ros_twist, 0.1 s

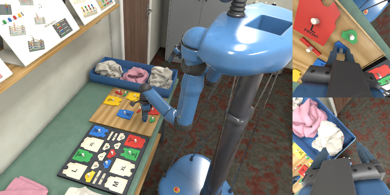R 517 -308 227, 41 -9 -91, -21 -98 0, 94. L 399 167 34, 0 0 -100, -80 60 0, 28. Base. Camera -355 1058 1105, 51 -60 -62, -75 -66 2

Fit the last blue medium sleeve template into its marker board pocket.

right_twist: {linear: {x: 0.000, y: 0.000, z: 0.000}, angular: {x: 0.00, y: 0.00, z: 0.00}}
right_gripper: {position: 0.094}
left_twist: {linear: {x: 0.000, y: 0.000, z: 0.000}, angular: {x: 0.00, y: 0.00, z: 0.00}}
left_gripper: {position: 0.000}
cmd_vel: {linear: {x: 0.000, y: 0.000}, angular: {z: 0.00}}
